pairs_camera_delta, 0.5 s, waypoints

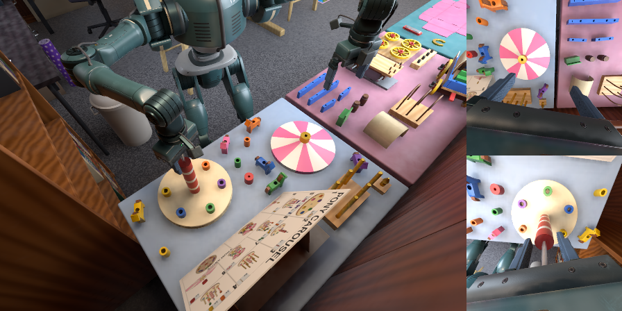R -135 19 656, 3 55 83, -53 72 -45, 49. L 333 -228 712, 3 56 83, 91 -36 21, 110. Base. Camera 750, -3 -56 -83

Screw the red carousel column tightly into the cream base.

R: position x=+0 y=+0 z=+0 rotation rx=-2.5 ry=-38.3 rz=-57.4 | L: position x=+0 y=+0 z=+0 | base forward=+0 left=+0 turn_left=+0.0
